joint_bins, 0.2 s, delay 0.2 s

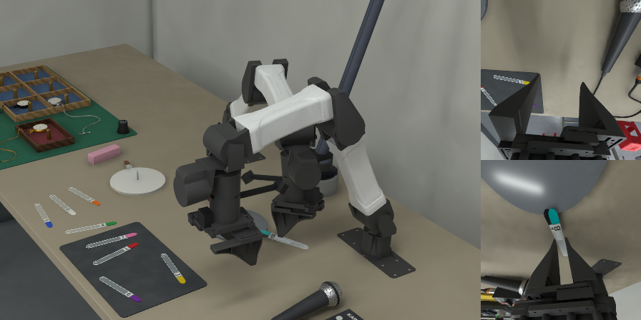R joints 73 53 49 70 85 -47, 216 160 25, -5 16 -99, -87 -50 -4, 17. L joints 1 26 76 80 88 -3, 399 293 109, -2 -3 -100, 7 100 -4, 75. Camera 1101 1416 980, -47 -76 -45, -86 51 2

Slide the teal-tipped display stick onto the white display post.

128 128 126 129 128 128 57 128 128 128 128 128 128 255
